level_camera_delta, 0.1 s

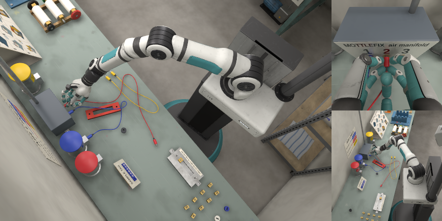R -288 1270 470, -58 66 -48, 3 61 79, 21, tips 0 -24 147, 23 -8 146, 6 8 145, 12 -17 93, -9 -3 145. Base. Camera 1323, 15 93 33, 99 -16 0

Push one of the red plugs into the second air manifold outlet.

R492498493500500500485t500500500i500500500m495494496r500500500l507503496 B500500500
